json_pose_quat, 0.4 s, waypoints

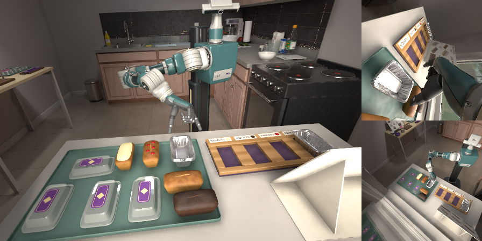R 396 -415 138, 49 -20 -85, 41 91 2, 71, tips 15 -12 123, 15 105 124, 6 44 74, -10 40 66, -22 39 60. Base. Camera 922 -718 516, -77 42 -49, 50 87 -4
{"arm": {"position": [0.396, -0.415, 0.138], "rotation": [0.273, 0.204, 0.939, -0.047], "gripper": 0.071, "thumb": [0.015, -0.012, 0.123], "index": [0.015, 0.105, 0.124], "middle": [0.006, 0.044, 0.074], "ring": [-0.010, 0.040, 0.066], "little": [-0.022, 0.039, 0.060]}, "base": [0.000, 0.000, 0.000]}

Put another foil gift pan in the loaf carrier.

{"arm": {"position": [0.390, -0.429, 0.110], "rotation": [0.271, 0.204, 0.939, -0.050], "gripper": 0.072, "little": [-0.021, 0.039, 0.060]}}
